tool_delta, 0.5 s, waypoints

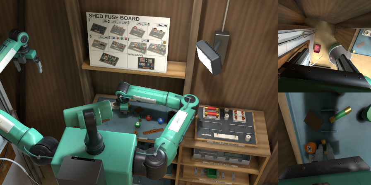R -108 1366 1263, 1 98 17, 0 17 -98, 13. L -608 1046 1276, 0 100 0, 99 0 -15, 110. Base. Camera 1387, -1 69 72, 100 2 0

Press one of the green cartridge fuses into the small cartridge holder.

R501498466502500501487 L500500500500500500500 B500500500
